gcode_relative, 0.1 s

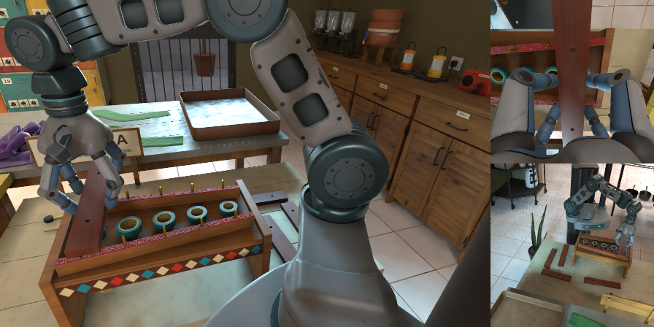R 472 172 986, 0 -1 -100, 92 38 0, 64, tips 0 -41 156, 42 0 156, 0 42 157, -41 0 157. Base. Camera -37 239 1302, 66 -57 -49, -64 -77 2

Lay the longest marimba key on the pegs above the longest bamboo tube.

G91 G1 X0.1 Y4.8 Z-6.4 A0.0 B0.0 C0.0 S49.6
